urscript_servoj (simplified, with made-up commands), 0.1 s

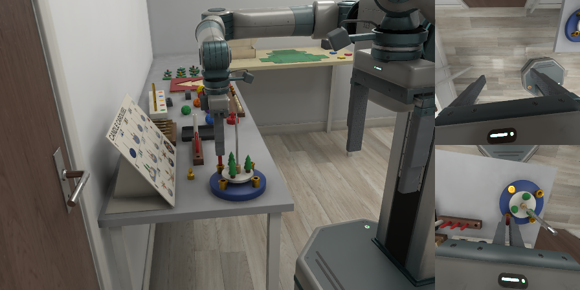R joints 90 17 -95 99 -90 85 90, 573 -9 98, -1 0 -100, 16 99 -1, 10. L joints 107 80 -85 125 105 -106 48, 414 442 260, 0 0 -100, 0 -100 0, 128. Torso joints 581. Base. Camera 766 892 541, -18 -89 -42, -97 22 -4
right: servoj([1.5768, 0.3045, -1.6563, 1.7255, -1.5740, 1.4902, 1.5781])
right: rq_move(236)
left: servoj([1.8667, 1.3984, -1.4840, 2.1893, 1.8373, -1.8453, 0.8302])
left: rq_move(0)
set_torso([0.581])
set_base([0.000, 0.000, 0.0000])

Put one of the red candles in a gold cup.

right: servoj([1.5670, 0.3037, -1.6620, 1.7249, -1.5848, 1.4826, 1.5788])
right: rq_move(243)
set_base([0.000, 0.000, 0.0002])
